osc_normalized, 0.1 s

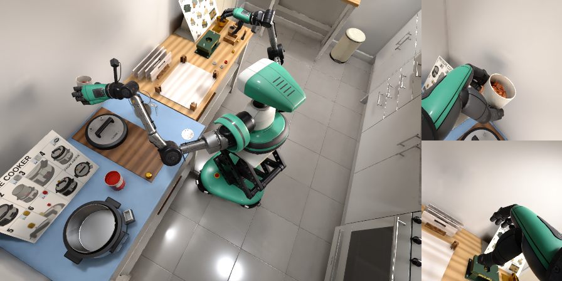R 520 -147 1225, 47 18 -86, 81 31 50, 77, tips 15 1 124, 21 92 126, 4 93 125, -13 93 121, -27 93 108. L 577 630 1207, 80 11 -59, -7 -96 -26, 49, tips 15 -12 124, 21 -75 126, 4 -77 125, -12 -76 122, -27 -71 109. Base. Camera -160 721 1986, 26 -39 -88, -66 -74 13

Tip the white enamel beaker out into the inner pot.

[0.000, 0.000, 0.000, 0.000, 0.000, 0.000, -0.58, 0.000, 0.000, 0.000, 0.000, 0.000, 0.000, 0.000, 0.000, 0.000, 0.000, 0.000, 0.000, 0.000, 0.000, 0.000, -0.145, 0.105, 0.042, 0.029, 0.026, 0.107, 0.29, 0.000, 0.000, 0.000, 0.000, 0.000, 0.000, 0.000, 0.000, 0.000, 0.000, 0.000, 0.000, 0.000, 0.000, 0.000, 0.000, 0.000, 0.000]
